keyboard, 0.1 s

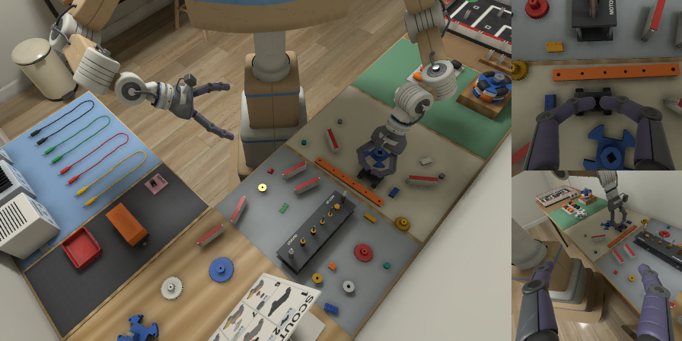R -124 626 563, 82 55 16, 8 16 -98, 126, tips 0 -74 146, 0 74 147. L 264 833 485, -33 88 -35, -72 0 69, 5, tips 0 12 130, 0 -9 131. Base. Camera 865, -7 85 52, 100 8 0

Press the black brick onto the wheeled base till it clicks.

L> d1 f3 x5 index 0 1 0
